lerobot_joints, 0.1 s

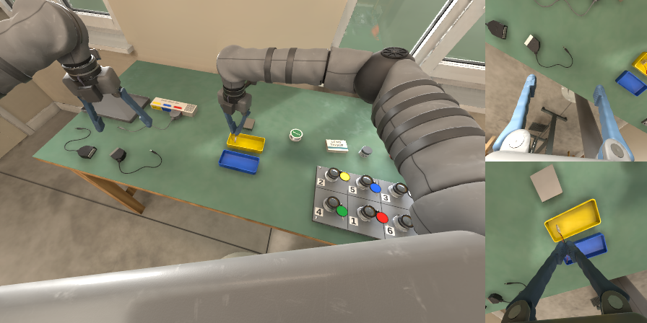R joints 87 17 -97 81 118 -98 130, 567 -36 111, 0 0 -100, -58 -82 0, 0. L joints 82 53 -74 102 132 -126 93, 524 296 225, 0 0 -100, 2 -100 0, 124. Camera 90 -7 633, 54 -6 -84, -11 -99 0
{"right_j1.pos": 86.8, "right_j2.pos": 17.0, "right_j3.pos": -97.5, "right_j4.pos": 81.5, "right_j5.pos": 117.8, "right_j6.pos": -97.7, "right_j7.pos": 130.0, "right_grip.pos": 0, "left_j1.pos": 82.3, "left_j2.pos": 53.5, "left_j3.pos": -73.6, "left_j4.pos": 102.2, "left_j5.pos": 132.0, "left_j6.pos": -125.8, "left_j7.pos": 93.4, "left_grip.pos": 100}

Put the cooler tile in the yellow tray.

{"right_j1.pos": 84.5, "right_j2.pos": 21.7, "right_j3.pos": -97.8, "right_j4.pos": 88.7, "right_j5.pos": 114.0, "right_j6.pos": -96.2, "right_j7.pos": 125.8, "right_grip.pos": 0, "left_j1.pos": 82.3, "left_j2.pos": 53.5, "left_j3.pos": -73.6, "left_j4.pos": 102.2, "left_j5.pos": 132.0, "left_j6.pos": -125.9, "left_j7.pos": 93.4, "left_grip.pos": 100}
